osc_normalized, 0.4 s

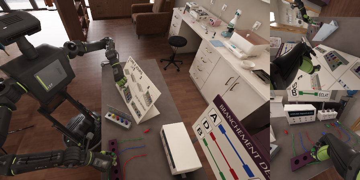R 615 -173 85, 3 50 -86, 100 -5 1, 2, tips 15 34 124, 16 58 125, 6 44 72, -10 40 64, -21 39 57. L 461 242 178, 53 22 -82, -38 93 1, 24, tips 15 -20 124, 15 -74 126, 7 -43 74, -10 -40 66, -21 -39 59. Base. Camera 804 -276 842, -29 58 -76, 89 45 0

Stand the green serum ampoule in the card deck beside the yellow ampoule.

[-0.105, 0.124, 0.179, -0.002, -0.002, -0.053, 0.99, 0.000, 0.000, 0.000, 0.000, 0.000, 0.000, 0.001, 0.002, -0.028, 0.001, -0.001, -0.029, -0.002, 0.006, -0.021, 0.000, 0.000, 0.000, 0.000, 0.000, 0.000, 0.50, 0.000, 0.000, 0.000, 0.000, 0.000, 0.000, 0.000, 0.000, 0.000, 0.000, 0.000, 0.000, 0.000, 0.000, 0.000, 0.000, 0.000, 0.000]
